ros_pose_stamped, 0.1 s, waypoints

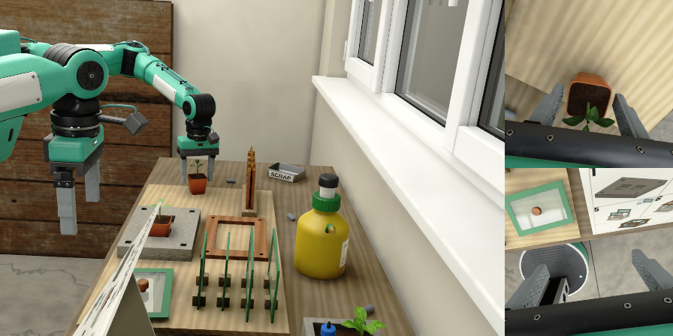R 440 -374 243, 0 0 -100, 0 -100 0, 110. L 564 287 58, 0 0 -100, -94 -34 0, 66. Base. Camera 668 -1088 567, 4 95 -32, 100 -2 6
right_pose: {position: {x: 0.4402, y: -0.3739, z: 0.2427}, orientation: {x: -1.000, y: 0.000, z: 0.001, w: 0.000}}
right_gripper: {position: 0.1100}
left_pose: {position: {x: 0.5642, y: 0.2869, z: 0.0578}, orientation: {x: 0.818, y: -0.575, z: -0.003, w: 0.000}}
left_gripper: {position: 0.0657}
base: {forward: 0.0000, left: 0.0000, turn_left: 0.000}

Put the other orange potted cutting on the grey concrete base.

right_pose: {position: {x: 0.4402, y: -0.3748, z: 0.2424}, orientation: {x: -1.000, y: 0.000, z: 0.000, w: 0.000}}
left_pose: {position: {x: 0.5641, y: 0.2868, z: 0.0519}, orientation: {x: 0.821, y: -0.571, z: -0.001, w: -0.001}}
base: {forward: -0.0001, left: 0.0003, turn_left: 0.000}
